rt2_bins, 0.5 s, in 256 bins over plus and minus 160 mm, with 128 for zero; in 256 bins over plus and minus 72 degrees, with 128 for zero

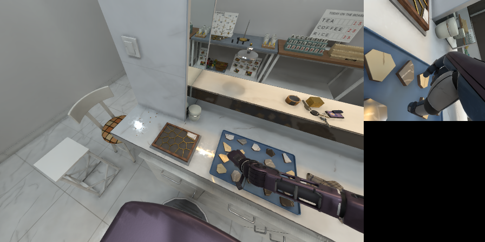R 435 -119 67, 32 -19 -93, 56 83 3, 34, tips 12 7 104, 13 71 105, 5 37 62, -8 34 55, -18 33 50. Base. Camera 120 28 688, 56 25 -79, 41 -91 0

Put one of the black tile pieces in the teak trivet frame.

0 106 54 110 128 127 103 147 128 128 128 128 128 128 128 128 128 128 128 128 128 128 128 128 128 128
